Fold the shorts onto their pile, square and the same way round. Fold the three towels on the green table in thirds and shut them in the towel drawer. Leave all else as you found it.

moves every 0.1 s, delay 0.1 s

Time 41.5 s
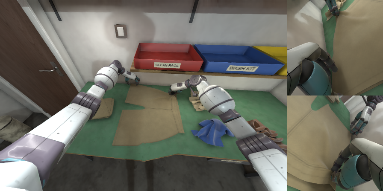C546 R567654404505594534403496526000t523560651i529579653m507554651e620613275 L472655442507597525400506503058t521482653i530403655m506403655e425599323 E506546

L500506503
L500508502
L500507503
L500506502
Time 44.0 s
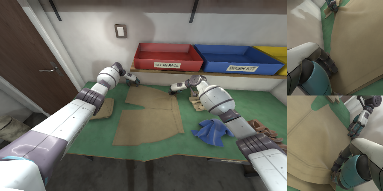C545 R567654404505594534403496526000t523560651i529579653m507554651e620613275 L472661444507597524400506503058t522482653i530403655m506403655e431594327 E506546

hold
L500504501
hold
hold
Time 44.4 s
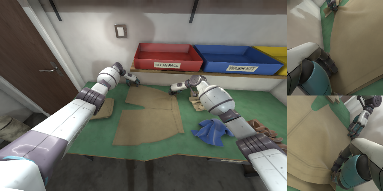C545 R567655404505594534403496526000t523560651i529579653m507554651e620613276 L472661444506597524400505502058t521482653i530403655m506403655e431594327 E506546

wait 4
Lt500496500i500503500m500503500
L501503500t500493500i500507500m500507500
Lt500489500i500510500m500510500
L502504500t500487500i500511500m500511500
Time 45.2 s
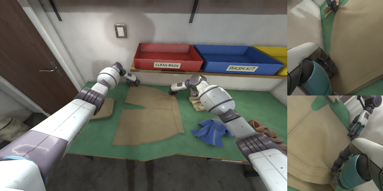C545 R567654404505594534403496526000t523560651i529579653m507554651e620613275 L472661444506597524400505502055t521481653i530405655m506406655e431594327 E506546

L503504500t500487500i500505500m500505500
Lt501494500i500505500m500505500
L503504500t502493500
L503504500t502493498i500504499m500502499
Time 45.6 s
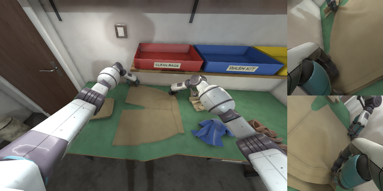C545 R567654404505594534403496526000t523560651i529579653m507554651e620613276 L473661444506597524400505502039t520474654i530414655m506415655e432594327 E506546

L503504500t503479495i499511497m500505498
L503504500t504471492i499516495m500508497
Lt503479495i500513497m500506498
Lt501493499i500506499m500503500
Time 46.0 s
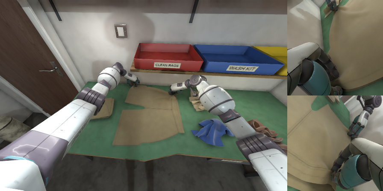C545 R567654404505594534403496526000t523560651i529579653m507554651e620613275 L474662444506597524400506503016t522458650i529423653m506421653e432594327 E506546

L500502500t499504502i500500501
L500503500t499507503i500499501
Lt499507502i500499501m500500501
Lt499506502i500498501
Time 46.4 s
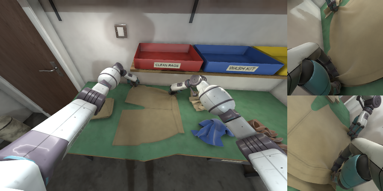C545 R567654404505594534403496526000t524560651i529579653m507554651e620613275 L474662444507597524400506503008t522453650i529427652m506424653e433594327 E506546

hold
Lt500504502
Lt500505502i500497502
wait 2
Li500498501m500501501
hold
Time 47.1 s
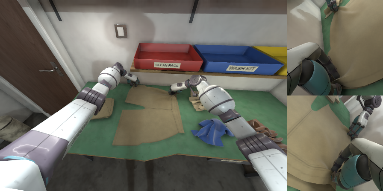C545 R567654404505594534403496526000t524560651i529579653m507554651e620613276 L474662444507597524400506503012t522458652i529426654m506424654e432594327 E506546

hold
Lt500503501i501499500m500501500
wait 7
Lt499501500i500500501
Lt500492498i500506499m500504499
Lt502481494i499513496m500508497
Lt503471488i499520492m501511495
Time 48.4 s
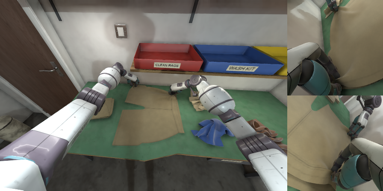C545 R567654404505594534403496526000t524560651i529579653m507554651e620613276 L474662444507597524400506503007t522455651i530427654m506427654e432594327 E506546

Lt503476490i499519492m501509496
hold
Lm500507497
Lt503477490i500519492m500508497
Li500520492
Lm500508497
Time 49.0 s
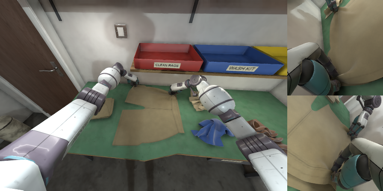C545 R567654404505594534403496526000t524560651i529579653m507554651e620613276 L474662444507597524400507503000t522449650i528429654m506432653e432594327 E506546

Lt503477490
Lt503476490i501521492m500509497
hold
L499504501
Lt503475489i499522491m501507497
Li498523491
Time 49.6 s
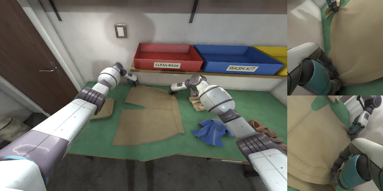C545 R567654404505594534403496526000t524560651i529579653m507554651e620613275 L474661444507597524400507503000t523448651i531430654m505436652e432594327 E506546

Lm501506497
Lt503474489
Lt504473488m501507497
Li503524490
hold
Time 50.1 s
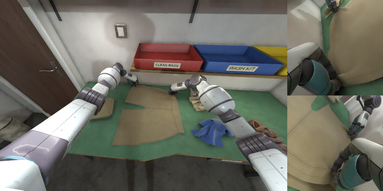C545 R567654404505594534403496526000t524560651i529579653m507554651e620613276 L474662444507597524400507503000t522449651i525429655m506436653e432594327 E506546

R500501500502500499500 L499499501502500501500
R500500499504500498500 L499493500504499501500
R499499497507500498500 L499486497505499501500
R499498494509500497500 L498479495507499502500
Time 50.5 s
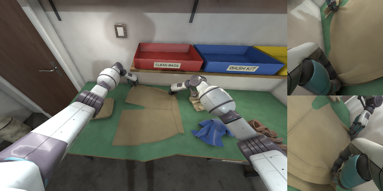C546 R567654404506592537403496525000t524560651i529579653m507554651e620614274 L474660443506596527400505502000t522449651i525429655m506436653e430597325 E506546

R499498493509500497500 L498477492508500502500
R499498493509500497500 L499477491508500501500
R499496493509500497500 L498478489508500500500
R499495492509500497500 L498478487509500500500
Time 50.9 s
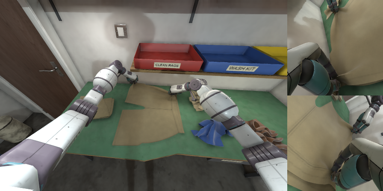C545 R567653402511586549403497525000t524560651i529579653m507554651e624616268 L473650441503592538400503502000t522449651i525430655m506436653e420606318 E506546

R499491491510500497500 L497478484509500500500
R498489489509500498500 L497477482509500499500
R499488489509500498500 L497478480509500499500
R499489489509500498500 L497479480509500500500
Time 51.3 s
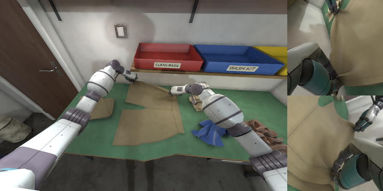C546 R566648398514578561403497525000t524560651i529579653m507554651e627618260 L472640434503586550400502502000t522449651i525430655m506436653e410614309 E506546

R499489489507500498500 L498481480508501500500
R499489488504500498500 L497482479507501500500
R498489488503499499500 L497482478506500499500
R498489487503499499500 L497483477505500499500
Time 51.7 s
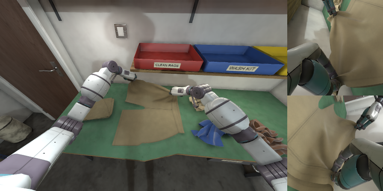C546 R566643394516572567403498525000t524560651i529579653m507554651e631618253 L471631425503580560400502503000t522449651i525430655m506436653e401619301 E506546

R499488487504500499500 L497484477505500500500
R499489487504500499500 L497485476506500500500
R499490486503500499500 L498486475506500500500
R499490487503500499500 L497486475505500500500
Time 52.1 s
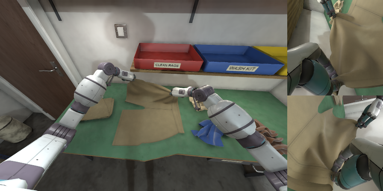C546 R565638388516568571403498524000t524560651i529579653m507554651e634618248 L470624415504575567400502503000t522449651i525430655m506436653e394622293 E506546

R498492487503500499500 L498488475505501500500
R498493487503500499500 L498490475505501500500
R499493487503500499500 L498491474504500500500
R499494486503500499500 L497490474504500500500
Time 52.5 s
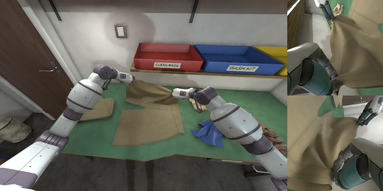C546 R565634383517565574403498524000t524560651i529579653m507554651e636617243 L469619405504569572400502504000t522449651i525430655m506436653e387625284 E506546

R499495487 L497492475504500500500
R498496489502500500500 L498494478504500500500
R499497492502500500500 L498496484503500500500
R500499494 L499498489
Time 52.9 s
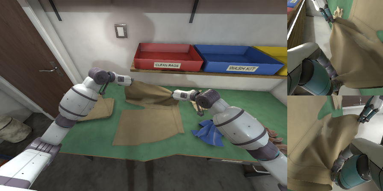C545 R564632378518562576403498524000t524560651i529579653m507554651e638617239 L468616395504565576400501504000t522449651i525430655m506436653e381626277 E506546

R501500497501500499500 L499499494
hold
L500500500
hold
hold
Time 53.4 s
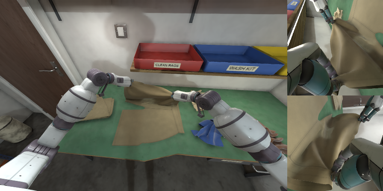C546 R564632377518561577403498524000t524560651i529579653m507554651e639617237 L468615392504565576400501504000t522449651i525430655m506436653e380627274 E506546

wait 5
B492500500
B477500500
L500498497501500500500 B461500500
R499494493 B451500500
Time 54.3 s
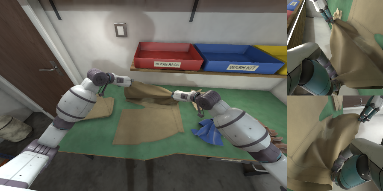C546 R564633376518562577403499524000t524560651i529579653m507554651e639617234 L468616392504565576400501504000t522449651i525430655m506436653e379626272 E506546

B448500501
B454500501
B467500500
B484500500
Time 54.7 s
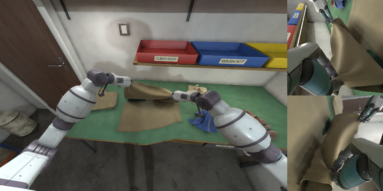C545 R564631377518561577403498524000t524560651i529579653m507554651e639618239 L468614393504564577400501504000t522449651i525430655m506436653e380627276 E506546

hold
hold
hold
hold
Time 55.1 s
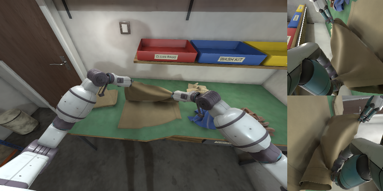C546 R564632376518561577403498524000t524560651i529579653m507554651e639617236 L468615392504564577400501504000t522449651i525430655m506436653e380627274 E506546

hold
hold
hold
hold
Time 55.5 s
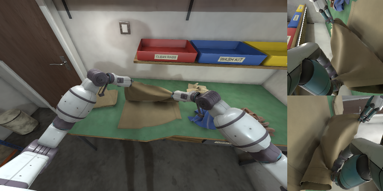C545 R564632377518561577403498524000t524560651i529579653m507554651e639617237 L468615393504564577400501504000t522449651i525430655m506436653e380627274 E506546

hold
hold
hold
hold
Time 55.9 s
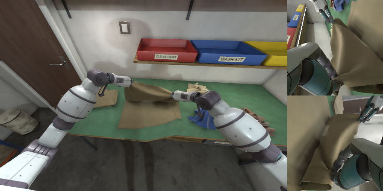C546 R564632377518561577403498524000t524560651i529579653m507554651e639617237 L468615392504564577400501504000t522449651i525430655m506436653e380627274 E506546

hold
hold
R500501497 L499501493501500500500
R499503493501500500500 L498503486502500500500
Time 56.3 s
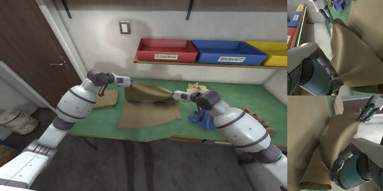C546 R564632377518561577403498524000t524560651i529579653m507554651e639617237 L468615392504564577400501504000t522449651i525430655m506436653e380627274 E506546

R499504490502500500500 L498506479503500500500
R498505488503500499500 L498507474504500500500
R499507487503500499500 L497509473505500499500
R499508488503500500500 L496510474504500499500e491508468
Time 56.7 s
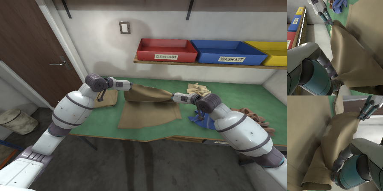C546 R564633373519559579403498524000t524560651i529579653m507554651e639618233 L467617385504561579400501504000t522449651i525430655m506436653e376629266 E506546

R499508489503500500500 L497512475504500500500e492508469
R499508489502500499500 L498512476504500500500e492506469
R499508489502500499500 L498514476503500500500e493505469
R499508489502500499500 L497514477503500500500e493504470
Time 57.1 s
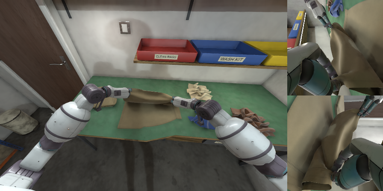C546 R563637368519556581403498524000t524560651i529579653m507554651e640619226 L466622374504556583400502504000t522449651i525430655m506436653e372632252 E506546

R499510489502501499500 L497517477502500500500e494503470
R499510490503501499500 L498517478502500500500e495503470
R499510491503500499500 L498518479502500500500e496502470
R499511490502500499500 L498520479502500500500e496502469
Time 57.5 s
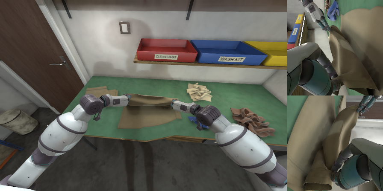C546 R563640364520553583403498524000t524560651i529579653m507554651e639621220 L465628365505553585400502504000t522449651i525430655m506436653e369633239 E506546

R499510491502500500500 L498519479503500500500e496501470
R499511491502500500500 L498519479503500500500e497501470
R499511492502500499500 L498520480503500500500e498500470
R499510492502500499500 L498520481503500501500e498499471
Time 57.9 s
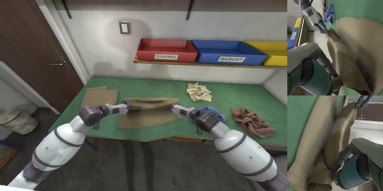C546 R562645360520550584403498524000t524560651i529579653m507554651e638623215 L464636356505550586400502504000t522449651i525430655m506436653e368634226 E506546

R499511492 L498521481503500501500e498498472
R499511492501500500500 L498521481503500500500e498498472
R500509494502500499500 L499520483e499498475
R500509494 L499518486502500500500
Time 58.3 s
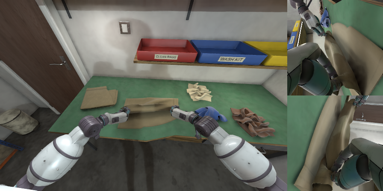C546 R562649357520548585403498524000t524560651i529579653m507554651e637625210 L463644348505546589400502504000t522449651i525430655m506436653e367633214 E506546

R500507496 L499513490
R500506498 L499510493501500500500
R500503499 L499505496
hold
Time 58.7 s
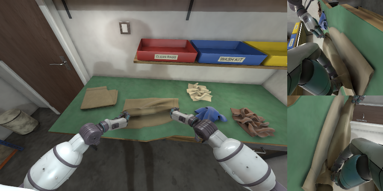C545 R562652355520547586403499524000t524560651i529579653m507554651e636626207 L463650344505544590400502504000t522449651i525430655m506436653e366632208 E506546

hold
hold
hold
R500499500502499499500 L500500499503500501500
R500499499504498497500 L500500497506500501500
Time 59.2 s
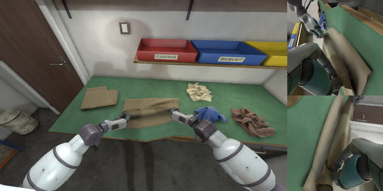C546 R562652355520547586403499524000t524560651i529579653m507554651e636626207 L463651343505543590400502504000t522449651i525430655m506436653e366632207 E506546

R500499498505498494500 L500500495509501501500
R500499498506497493500 L499500494511501501500
R499499498507496493500 L499501494512501501500
R500499498507496492500 L500501494513501501500
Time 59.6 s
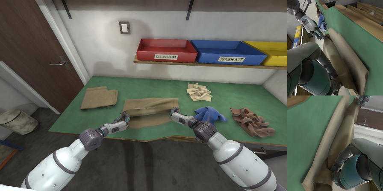C546 R562652355520538590402505520000t524560651i529579653m507554651e636625206 L463651341505531595400500505000t522449651i525430655m506436653e365630204 E506546

R500499497507496492500 L500500494513501501500
R500499497507496493500 L499501494512501501500
R500499497507497493500 L499501495512501501500
R500499498508497492500 L499501495513501501500
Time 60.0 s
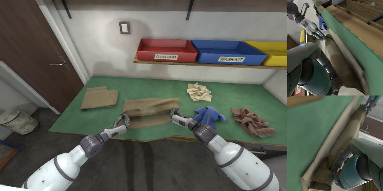C546 R562651354518526595402514515000t524560651i529579653m507554651e638623204 L462650339506514599400497507000t522449651i525430655m506436653e363627200 E506546

R500499498508497492500 L499501495513501501500
R501500498509497492500 L499500496512501501500
R501500497509497493500 L499500496512501500500
R500499497509497493500 L499500496512501500500
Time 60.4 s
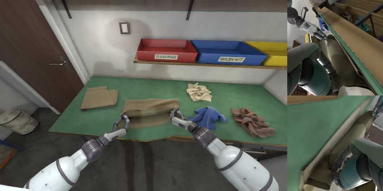C546 R562650353516512598404524513000t524560651i529579653m507554651e637624202 L462649338507496600400495507000t522449651i525429655m506436653e361625199 E506546

R500499498510497492500 L500500496512501501500e497499503
R501500498510497492500 L499500497512501501500e498500504
R501500497508498493500 L499500497511500501500
R500498498507498494500 L499500497510500500500
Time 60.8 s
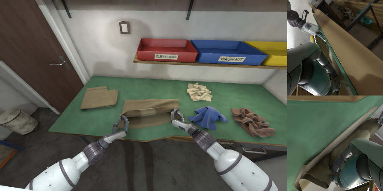C546 R562648352512497599406532513000t524560651i529579653m507553651e636625198 L462648336509479597401492508000t522449651i525429655m506436653e360624200 E506546

R500499498506498496500 L500501497507501500500
R501500499504499497500 L500500499505501500500
R501500500502500498500 L500500500
hold
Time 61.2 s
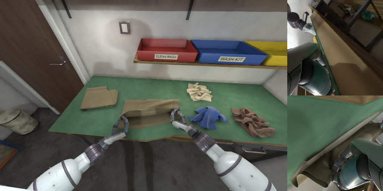C546 R562648351510490599408537513000t524560651i529579653m507553651e635625196 L462648335510469595401492508000t522449651i525429655m506436653e360625201 E506546

hold
hold
R500500500
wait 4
Rt501519490i500484495m500499498 Lt503478490i504521491m500504497
R500500501t499497499i500496499m499512502 L500501501t501497498i504504497m500490500
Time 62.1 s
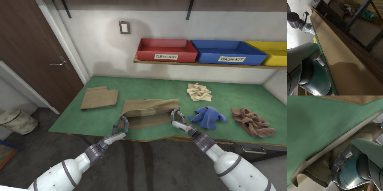C546 R562648351510489599408537513000t524560651i529579653m507553651e634626196 L462648335510469595401492508000t522449651i525429655m506436653e360625201 E506546

R501500502t499477503i500510501m499534505 L500501502t499521502i503484500m500481501
R501500503t497462504i500515501m499538505 L500501502t497530502i501481500m500476502
Rt497463503i500516501m499529503 L500501502t498531502i501476500
R500500501t499479500i500508500m499513499 Lt499516501i501487500m500487501e499499503
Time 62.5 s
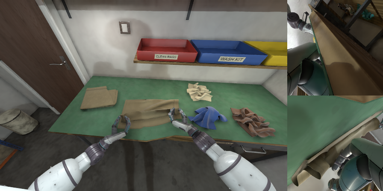C546 R562648352510489599408537513033t522534654i529590654m506586655e635626196 L462648336510469595401492508034t521469653i529414655m506416654e360626202 E506546

R500500501t500494499i500502500 L500501502t500504500i500495500
R500500502
Lm500498500
hold
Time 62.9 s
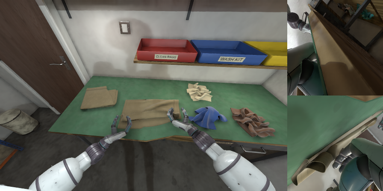C546 R562648353510489599408537514052t521522653i530594654m505594654e635626197 L462649336510469595401492508051t521478653i530406654m506407654e360626203 E506546

hold
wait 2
R499499494499500501500 L499499494498500500500
R499499487497500501500 L498498487496500501500
R499498480495500502500 L497496480494500501500
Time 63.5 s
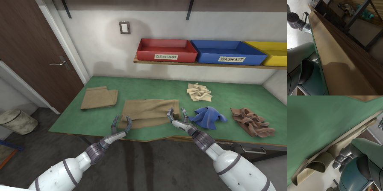C546 R562648352510490599408537513051t521522653i530594654m505594654e635626196 L462649335510470595401492508052t521478653i530406654m506406654e360625202 E506546

R499496477494500503500 L497495476492499501500
R498496478493500503500 L497495478492499500500
R499496481493500504500 L497495481492500500500
R499496484494500505500 L497495484492500500500
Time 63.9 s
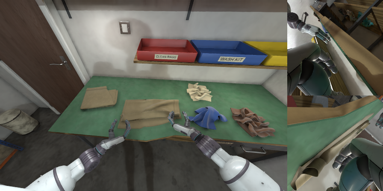C545 R561647343510499599407534510051t521522653i530594654m505594654e639620192 L461648327509481598401491508052t521478653i530406654m506406654e358620193 E506546

R500496485494500505500 L497495485492500499500
R500494485493500506500 L498495486492500499500
R501493485493501506500 L498495487492500499500
R501494487493501506500 L498495488493500499500
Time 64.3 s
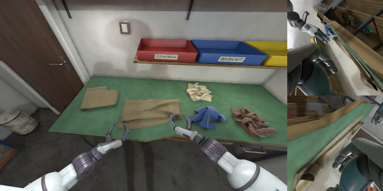C546 R561646336510509599404528507051t521522653i530594654m505594654e644614188 L459646320510493599401493509052t521478653i530406654m506406654e355614187 E506546

R501493489494501506500 L497495490493500499500
R501493491494501505500 L498495492493500499500
R500494493495500504500e506491498 L498495495494500500500
R501495496496500503500e504493500 L499496497495500500500
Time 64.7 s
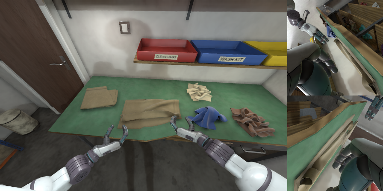C546 R561643331510520597402520506051t521522653i530594654m505594654e647608187 L458644316510503599401495510052t521478653i530406654m506406654e353610183 E506546

R501497498497500503500e503495500 L499498499
L500499499499499499500
hold
L500500500500500500500
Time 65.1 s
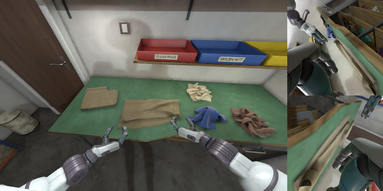C546 R562642330509525596401516505051t521522653i530594654m505594654e649606186 L458644315510508599401496510052t521478653i530406654m506406654e353609181 E506546

hold
L500500500
Rt500499500i500501500m500501500 L500500500499500500500t500502500i500498500m500498500
R499498500498501502500t500495500i500504500m500505500 L500498503497499499500t500506500i500495500m500494500
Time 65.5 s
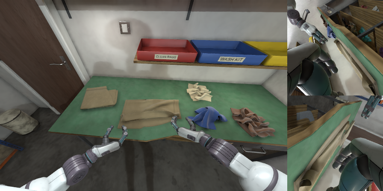C546 R562642330509524597402517505051t521522653i530594654m505594654e649606186 L458644315510508599401496510052t521478653i530406654m506406654e353609181 E506546

R497496502495503504500t500492500i500508500m500508500 L501496505494498498500t500509500i500492500m500491500
R496495504493504506500t500489500i500510500m500511500e499504509 L501495508490498496500t500511500i500490500m500490500
R495495505491505507500t500488500i500511500m500511500e500504511 L501494510487497495500t500511500i500489500m500489500
R495494505490505508500t500488500i500511500m500511500e499505512 L502493512486497495500t500512500i500488500m500489500e519522498
